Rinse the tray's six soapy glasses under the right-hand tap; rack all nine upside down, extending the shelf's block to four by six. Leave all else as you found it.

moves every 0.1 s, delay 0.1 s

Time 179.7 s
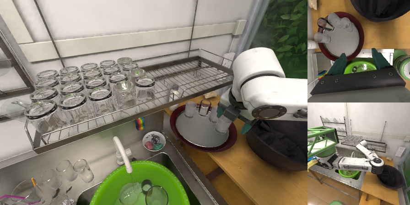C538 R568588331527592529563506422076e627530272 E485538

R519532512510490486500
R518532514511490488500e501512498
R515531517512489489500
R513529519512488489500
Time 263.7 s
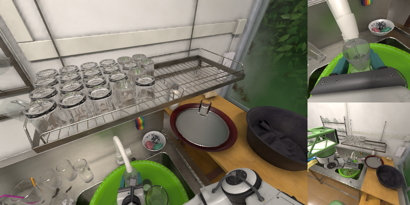C538 R474660318484548586598500518060e559600281 E485538

hold
R500499500
hold
hold
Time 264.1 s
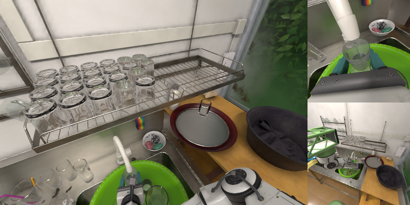C538 R473659318484548586598500518060e559599282 E485538

hold
hold
hold
hold
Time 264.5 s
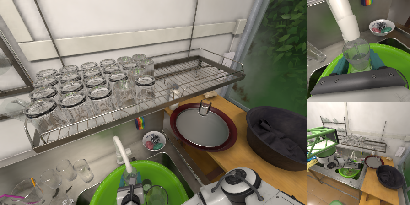C538 R473659318484548586598500518060e559599282 E485538

hold
hold
hold
hold
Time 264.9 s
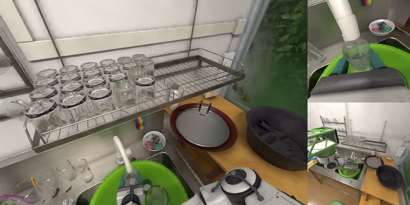C538 R473659318484548586598500518060e559599282 E485538

hold
hold
hold
hold
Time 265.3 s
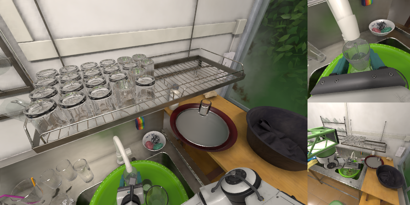C538 R473659318484548586598500518060e559599282 E485538

hold
hold
hold
hold
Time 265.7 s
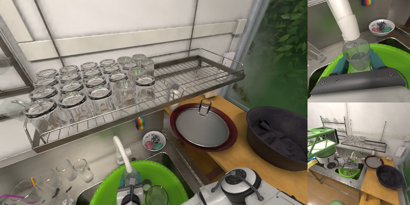C538 R473659318484548586598500518060e559599282 E485538

hold
hold
hold
hold
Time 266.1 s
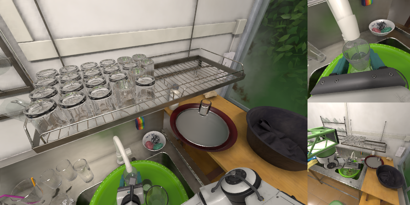C538 R473659318484548586598500518060e559599282 E485538

hold
hold
hold
hold
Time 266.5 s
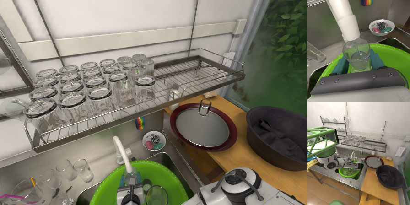C538 R473659318484548586598500518060e559599282 E485538

hold
hold
hold
hold
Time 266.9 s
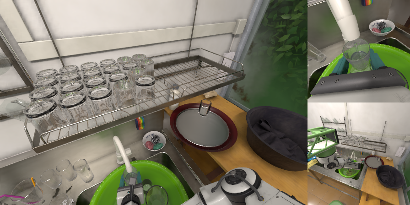C538 R473659318484548586598500518060e559599282 E485538

hold
hold
hold
hold
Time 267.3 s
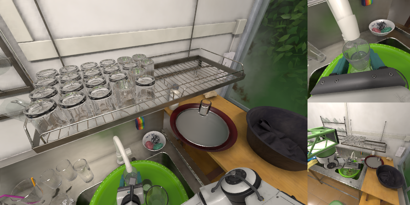C538 R473659318484548586598500518060e559599282 E485538

hold
hold
hold
hold
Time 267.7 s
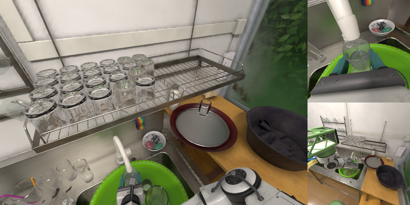C538 R473659318484548586598500518060e559599282 E485538

hold
hold
hold
hold
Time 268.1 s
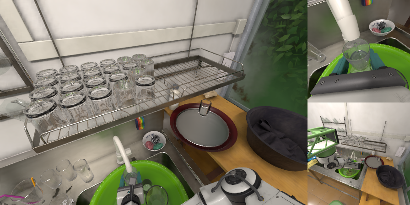C538 R473659318484548586598500518060e559599282 E485538

hold
hold
hold
hold
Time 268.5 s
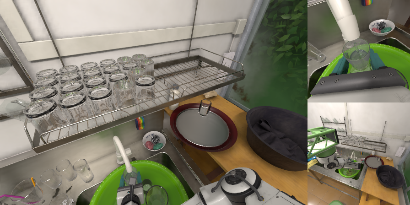C538 R473659318484548586598500518060e559599282 E485538

hold
hold
hold
hold
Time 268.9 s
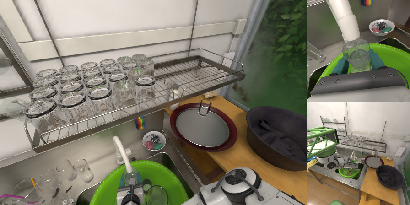C538 R473659318484548586598500518060e559599282 E485538

hold
hold
hold
hold
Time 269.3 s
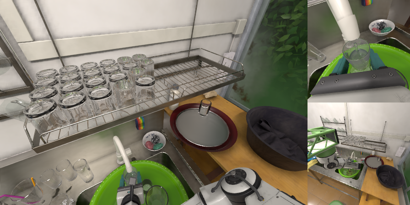C538 R473659318484548586598500518060e559599282 E485538

hold
hold
hold
hold
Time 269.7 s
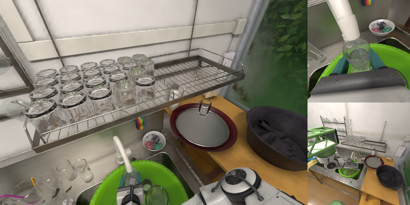C538 R473659318484548586598500518060e559599282 E485538

hold
hold
hold
hold
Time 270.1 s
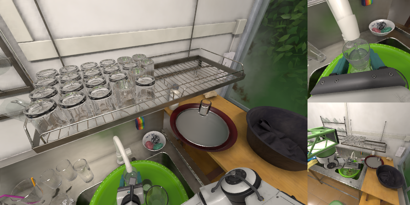C538 R473659318484548586598500518060e559599282 E485538

hold
hold
hold
hold
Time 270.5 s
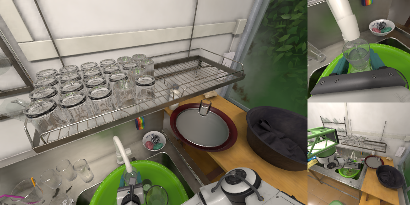C538 R473659318484548586598500518060e559599282 E485538

hold
hold
hold
hold
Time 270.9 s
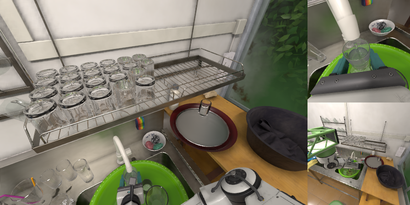C538 R473659318484548586598500518060e559599282 E485538

hold
hold
hold
hold
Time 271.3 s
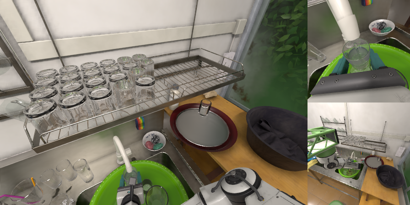C538 R473659318484548586598500518060e559599282 E485538

hold
hold
hold
hold
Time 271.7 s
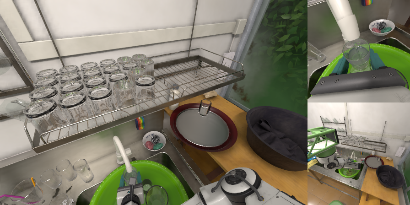C538 R473659318484548586598500518060e559599282 E485538

hold
hold
hold
hold
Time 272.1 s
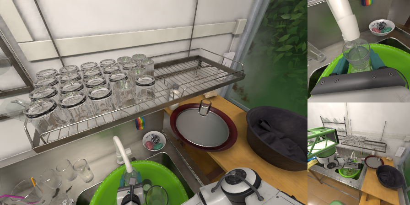C538 R473659318484548586598500518060e559599282 E485538

hold
hold
hold
hold
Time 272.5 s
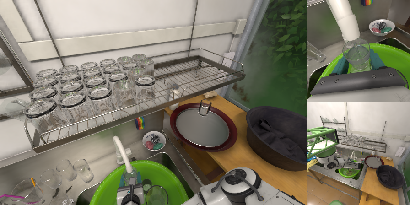C538 R473659318484548586598500518060e559599282 E485538

hold
hold
hold
hold
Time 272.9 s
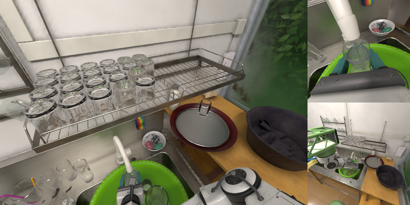C538 R473659318484548586598500518060e559599282 E485538

hold
hold
hold
hold
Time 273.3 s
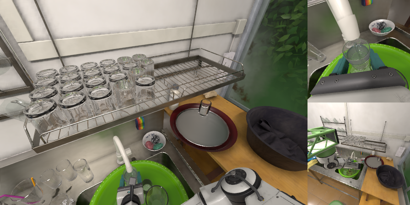C538 R473659318484548586598500518060e559599282 E485538

hold
hold
hold
hold
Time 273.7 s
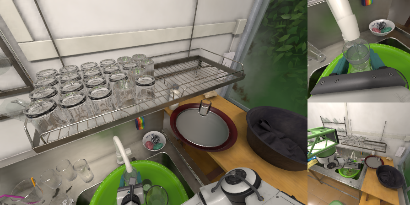C538 R473659318484548586598500518060e559599282 E485538

hold
hold
hold
hold
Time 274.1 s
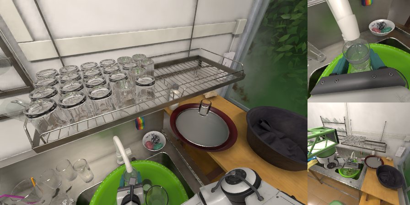C538 R473659318484548586598500518060e559599282 E485538

hold
hold
hold
hold
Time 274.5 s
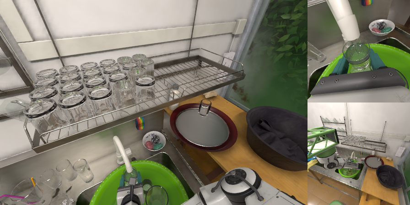C538 R473659318484548586598500518060e559599282 E485538

R505498491495500502500
R509498482490501504500
R513498476487502506500
R513498475485503507500
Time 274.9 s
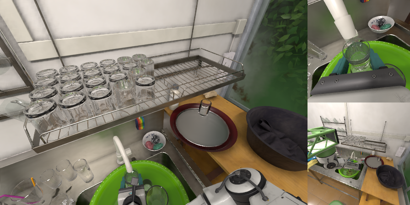C538 R475659314483554583598504518060e563599281 E485538

R511498479483503507500
R508498484483503507500
R505499490483503507500
R503500493483503508500
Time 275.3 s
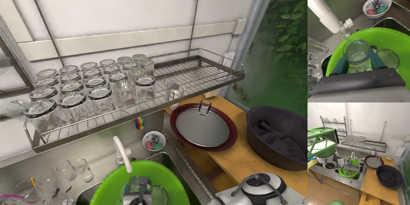C538 R480659306480570568598517511060e573600279 E485538

R502500495483502508500
R502499496483502507500
R502498496483503507500
R502498495484503507500
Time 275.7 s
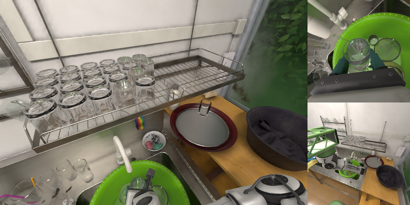C538 R481659303474583550596529501060e580598278 E485538

R502499495484503507500
R502499495483503508500
R502498495483502508500
R502497496483502507500
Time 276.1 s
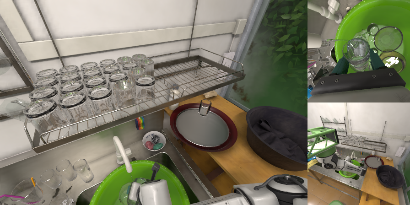C538 R482659301466589530592538489060e585597277 E485538

R502497495483503507500
R502497495483503507500
R502497495483503507500
R501497496483502507500
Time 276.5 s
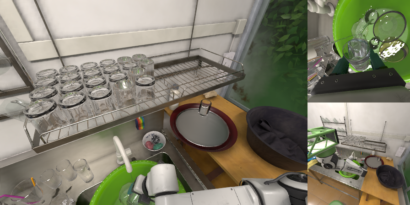C538 R482658299457590509586544475060e590594277 E485538

R501497495483502508500
R502496495483503507500
R502496496483503507500
R502496496483503507500
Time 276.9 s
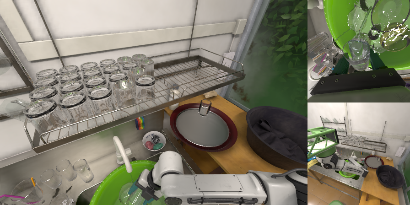C538 R483657297448585489580544461060e593591277 E485538

R502496496483503507500
R502495495483502507500
R501495496483502508500
R501495496483503508500
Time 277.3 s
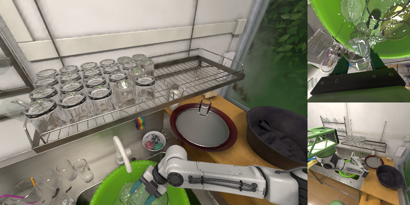C538 R483656296439574471574541447060e595590277 E485538

R502496496483503507500
R502495496484502507500
R501495497486502506500
R501496498489502505500
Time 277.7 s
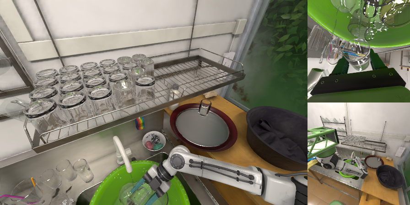C538 R484654294430558458568534435060e594594274 E485538

R501498499494501503500
hold
R500499500499500500500
hold
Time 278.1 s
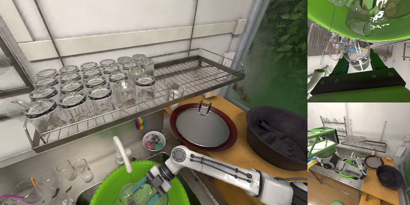C538 R484653294427550453565531430060e593597272 E485538

hold
hold
R509487503501501497500
R518473507502503494500e524477506
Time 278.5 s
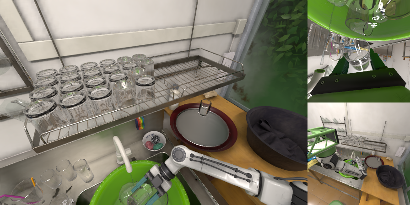C538 R484653294427549453565530430060e593597272 E485538

R525462510503505492500e532467507
R528457511503505491500e533463506
R529454512503505491500e531461505
R530453512503505491500
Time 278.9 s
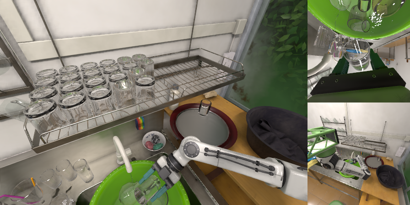C538 R494639297430559460564526427060e605584275 E485538

R529453512503505491500
R529453512503505491500
R529453512503505492500e521458500
R529453513502505493500e519458499
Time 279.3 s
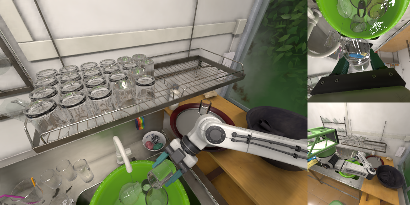C538 R506619303436570468561521424060e616568275 E485538

R528453513502504493500e517460497
R527452513502504494500e513464496
R526452513502504495500e513463494
R526452514501505495500e511462494
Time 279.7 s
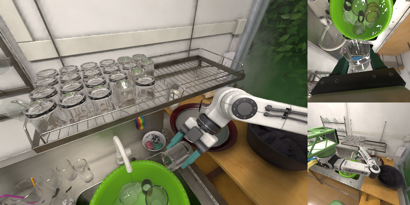C538 R518599308442578475558518420060e623551274 E485538

R526451514501504495500e510464493
R526451514501504496500e508467493
R525451514501504496500e505467493
R524451514501504497500e503469494
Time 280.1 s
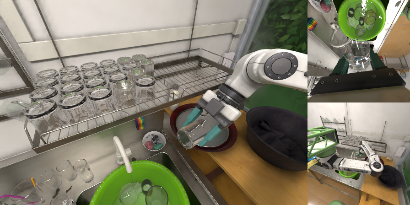C538 R529579314446582481553516417060e627536271 E485538

R524451515501504497500e501471495
R524452519501504497500e499470496
R521457527501504498500e494474502
R517461535502504498500
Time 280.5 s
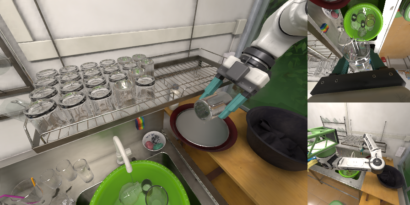C538 R540559321449585485549514414060e628522269 E485538

R511471545502504499500
R506481552502504499500e476490525
R500491556502504500500e472495528
R497498557503504501500e469498530
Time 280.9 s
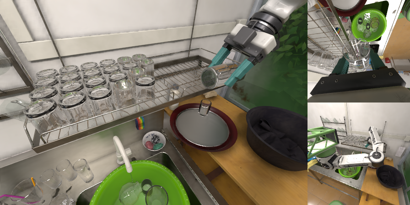C538 R545546339450586490544515412060e621516276 E485538

R495505557503504501500e466504532
R495510556502504500500e462506532
R495522548500503499500e463511528
R496533537498502499500e467516524
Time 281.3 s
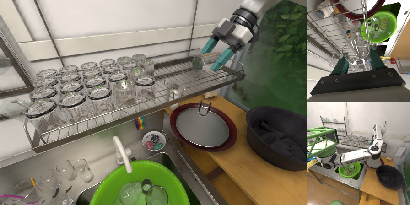C538 R544547363449586495540518410060e606516289 E485538

R498535523497501498500e476516516
R499530511e488512509
R500522504499500499500
R500516501499500500510
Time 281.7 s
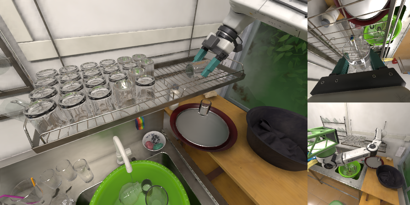C538 R543559373450587493538514409060e596522296 E485538

R500509500500500500500
hold
hold
hold
